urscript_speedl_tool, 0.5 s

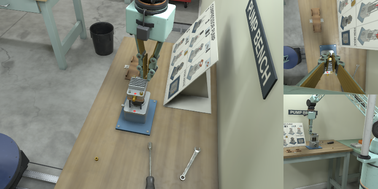R 30 537 597, -1 100 0, 92 1 -40, 9. Base. Camera 725, 2 74 68, 100 -2 0

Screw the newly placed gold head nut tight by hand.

speedl(in_tool([-0.001, 0.008, 0.000, -0.01, 0.00, 0.92]), a=5)
rq_move(245)
set_base([0.000, 0.000, 0.000])
